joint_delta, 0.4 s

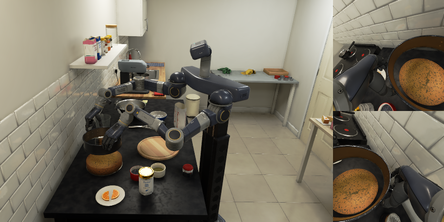R joints 52 89 -90 67 97 -51 7, 641 -290 209, -2 20 -98, 99 16 1, 50, tips 11 3 124, 13 91 125, 6 44 73, -10 40 65, -21 39 59. L joints -2 74 -66 68 32 -86 79, 604 -75 207, 4 -20 -98, -97 -26 1, 73, tips 9 -3 124, 19 -92 125, 4 -88 125, -12 -89 122, -28 -91 109. Torso joints 696. Base. Camera 971 1124 948, -47 -79 -40, -86 51 3

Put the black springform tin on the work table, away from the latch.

R498522519503515475505485t504503500i502496501m500500499r500500499l500500500 L492524518498514480488485t506497501i502504500m500501500r500500500l500500500 B500500500
